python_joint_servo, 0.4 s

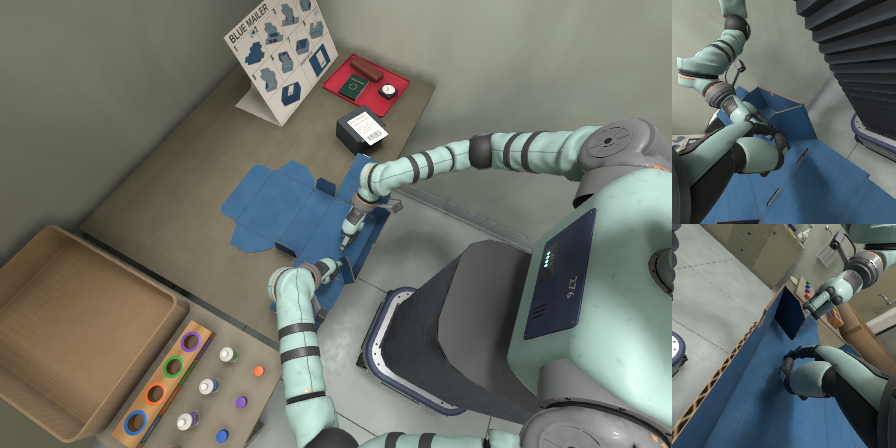R joints 36 32 -45 92 80 -71 -12, 440 -69 760, -2 -3 -100, 26 96 -4, 0, tips 28 66 80, 24 94 101, 4 34 54. L joints 51 40 -58 86 110 -71 -40, 442 82 793, 0 0 -100, 18 98 0, 0, tips 28 -66 79, 24 -91 103, 4 -34 54. Torso joints 260. Base. Camera 354 274 1574, 16 -40 -91, -89 -46 5
right.servo_j([0.631, 0.554, -0.779, 1.600, 1.400, -1.233, -0.201])
right.gripper.move(0.000)
right.move_thumb(0.028, 0.066, 0.080)
right.move_index(0.024, 0.094, 0.101)
right.move_middle(0.004, 0.034, 0.054)
left.servo_j([0.893, 0.698, -1.020, 1.505, 1.928, -1.236, -0.704])
left.gripper.move(0.000)
left.move_thumb(0.028, -0.066, 0.079)
left.move_index(0.024, -0.091, 0.103)
left.move_middle(0.004, -0.034, 0.054)
torso.move(0.260)
base.move(0.000, 0.000, 0.000)

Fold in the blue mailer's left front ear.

right.servo_j([0.641, 0.545, -0.800, 1.580, 1.373, -1.256, -0.175])
right.move_thumb(0.028, 0.066, 0.079)
right.move_index(0.022, 0.078, 0.106)
right.move_middle(0.004, 0.033, 0.054)
left.servo_j([0.937, 0.587, -1.053, 1.393, 2.019, -1.367, -0.870])
left.gripper.move(0.001)
left.move_thumb(0.028, -0.066, 0.080)
left.move_index(0.024, -0.094, 0.102)
